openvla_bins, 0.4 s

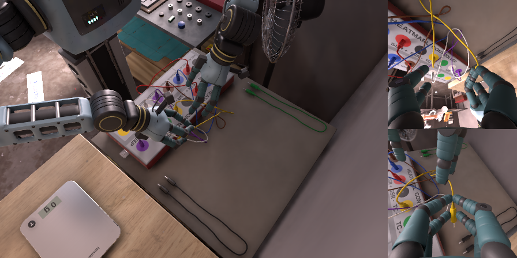R -25 4 694, 69 19 70, 41 70 -59, 0, tips 19 -6 131, 19 7 131, -19 14 131, -19 -10 131. L 8 -86 702, -41 60 69, 9 78 -62, 84, tips 19 50 131, 19 -50 131, -19 -50 131, -19 50 131. Base. Camera 751, -4 -49 -87

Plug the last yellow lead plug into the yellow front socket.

128 128 128 128 128 128 0 128 128 128 128 128 128 128 128 128 128 128 128 143 164 128 106 40 138 193 128 128 128 128 128 128 128 128 128 128 128 128 128 128 128
